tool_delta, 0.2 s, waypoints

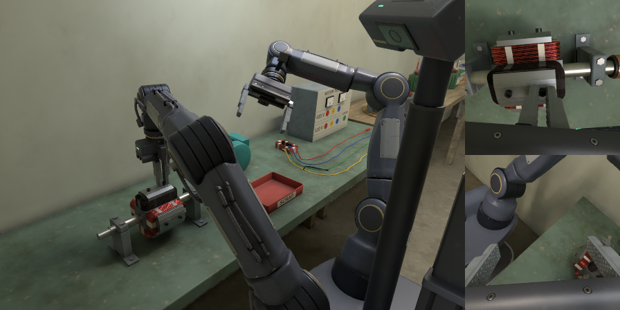R 77 269 820, -26 60 -76, -93 -37 2, 110. L -185 430 789, 0 100 0, 82 0 57, 9. Base. Camera 599, 0 41 91, 100 -1 0

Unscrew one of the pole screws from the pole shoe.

R500500500 L501500501500500440491 B500501500
